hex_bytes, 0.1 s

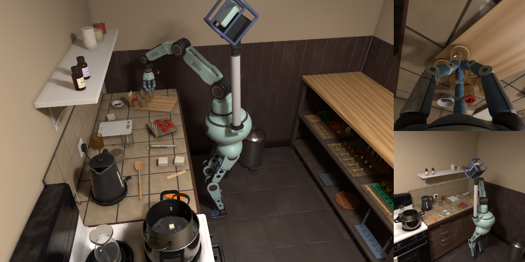R -382 1032 2050, -1 100 0, 17 0 -99, 6, tips 0 -10 147, 8 6 147, -11 6 147. Base. Camera 2034, -1 57 82, 100 2 0

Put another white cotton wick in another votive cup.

8008007C2800800800D928008008008008008008127F8802800800800
